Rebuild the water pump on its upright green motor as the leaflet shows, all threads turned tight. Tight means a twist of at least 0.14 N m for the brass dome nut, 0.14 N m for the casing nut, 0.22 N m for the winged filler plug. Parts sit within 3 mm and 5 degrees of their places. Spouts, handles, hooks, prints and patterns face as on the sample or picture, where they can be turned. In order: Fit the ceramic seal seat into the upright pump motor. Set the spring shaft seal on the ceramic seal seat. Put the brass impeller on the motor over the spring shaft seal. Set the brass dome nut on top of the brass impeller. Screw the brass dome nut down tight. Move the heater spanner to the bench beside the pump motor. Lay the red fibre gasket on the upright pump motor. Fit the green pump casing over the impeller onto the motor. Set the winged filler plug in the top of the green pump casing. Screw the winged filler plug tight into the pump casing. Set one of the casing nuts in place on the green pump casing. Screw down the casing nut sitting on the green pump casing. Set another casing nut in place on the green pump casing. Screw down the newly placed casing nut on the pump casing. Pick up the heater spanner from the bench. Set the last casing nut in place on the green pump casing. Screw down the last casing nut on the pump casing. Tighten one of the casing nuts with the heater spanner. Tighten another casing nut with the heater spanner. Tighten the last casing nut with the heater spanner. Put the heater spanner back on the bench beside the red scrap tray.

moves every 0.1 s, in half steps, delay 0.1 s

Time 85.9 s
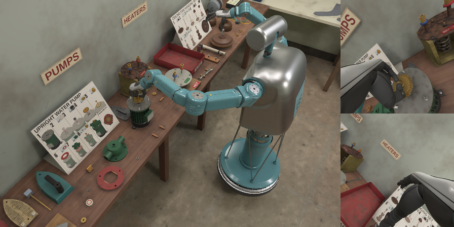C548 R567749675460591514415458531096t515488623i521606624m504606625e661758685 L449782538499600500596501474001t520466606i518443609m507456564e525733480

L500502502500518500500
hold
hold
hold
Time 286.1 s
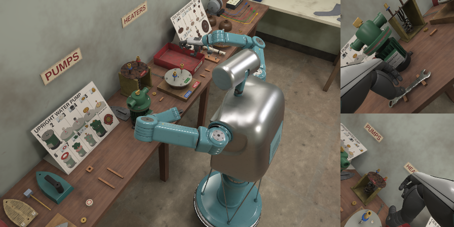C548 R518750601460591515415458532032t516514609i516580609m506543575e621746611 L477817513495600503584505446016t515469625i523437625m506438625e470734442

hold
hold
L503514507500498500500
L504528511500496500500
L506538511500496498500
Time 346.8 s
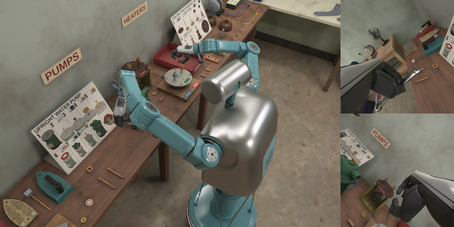C548 R505750581461591515415458531005t518532606i518562608m506543574e609742591 L437760473501600496517504598008t517465624i524441625m507443625e471705435

L500498498500484500500
hold
hold
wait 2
B500496501
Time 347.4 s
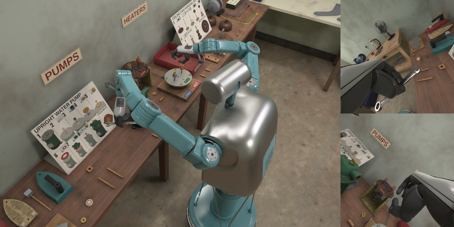C548 R505750580461591515415458531005t518532606i518562608m506543574e609742591 L437760473501600496507504600008t517465624i524441625m507443625e472705438

Lt501479492 B501489504
B501481507
B501474510
B502467513
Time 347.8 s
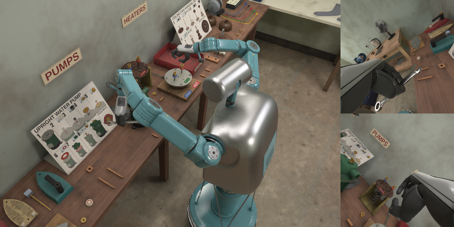C548 R505750583461591514414458530005t518532606i518562608m506543574e609742595 L438760475502600496506504600008t517465624i524441625m507442625e474705441

B503460516
B503454518
B503449520
B503444522
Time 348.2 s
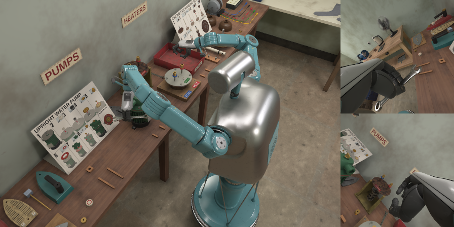C548 R507750595460591512413458526005t518532606i518562608m506543574e610742612 L445760483502600496501504600008t517465624i524441625m507442625e483705451

B504439523
L500500502 B504436524
B504434526
B505432527
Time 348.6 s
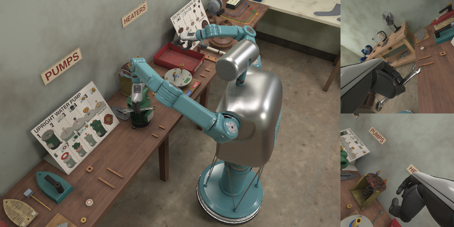C548 R510750613459591510411458519005t518532606i518562608m506543574e611742637 L456760497502600496494504600008t517465624i524441625m507442625e496705468

B505431527
B505431527
B504432526
Lt500479492 B504433526
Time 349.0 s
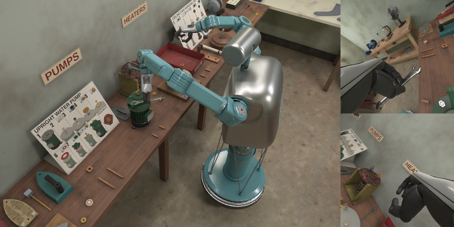C548 R510750634459591506410458512005t518532606i518562608m506543574e610742666 L467760514502600496486504599008t517465624i524441625m507442625e509705488

B504435525
B504439524
B504443522
B503448520
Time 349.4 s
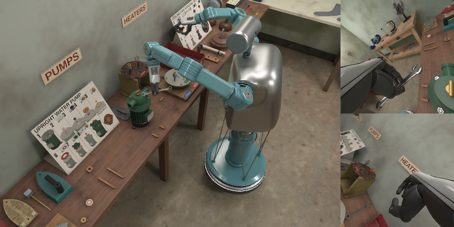C548 R510750654458591503409458505005t518532606i518562608m506543574e606742694 L475760531503600496478504597008t516465624i524441625m507442625e519705508

B503453518
B502459516
B502466513
B502473511
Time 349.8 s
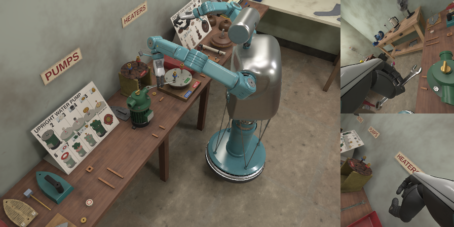C548 R508750668458591500409458500005t518532606i518562608m506543574e602742713 L481760543503600496472504596008t516465624i524441625m507442625e526705523

B501480508
B500487505
hold
hold
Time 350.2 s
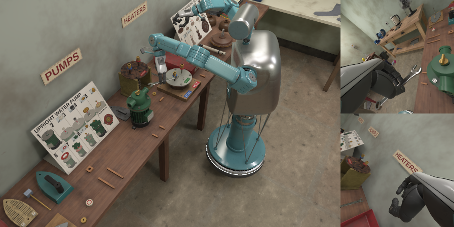C548 R507750675458591499409458497005t518532606i518562608m506543574e600742722 L483760549503600496470504595008t516465624i524441625m507442625e529705530

hold
hold
hold
hold
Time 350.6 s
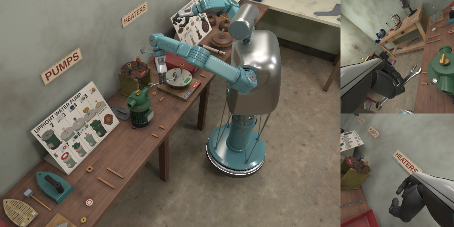C548 R507750674458591499409458497005t518532606i518562608m506543574e600742722 L483760549503600496470504595008t516465624i524441625m507442625e529705530

hold
L500508500
L500516502
L499528504
